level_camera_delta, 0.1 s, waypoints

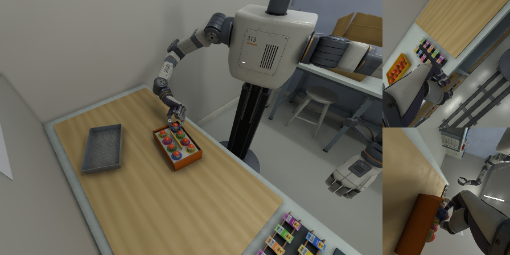R -64 601 606, -10 38 -92, 99 -1 -11, 15, tips 15 25 124, 15 67 125, 6 45 65, -10 42 58, -22 41 53. L 491 549 294, 28 95 15, 83 -31 46, 18, tips 15 -30 124, 21 -63 126, 4 -63 125, -13 -64 122, -28 -66 109. Base. Camera 688, 1 71 70, 100 -2 0

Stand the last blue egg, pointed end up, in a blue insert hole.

R500509500500500500485t501508499i501493499m500500500r501499501l501499502 L499500500500499500501t500500500i500500500m500501500r500500500l500500500 B500499500
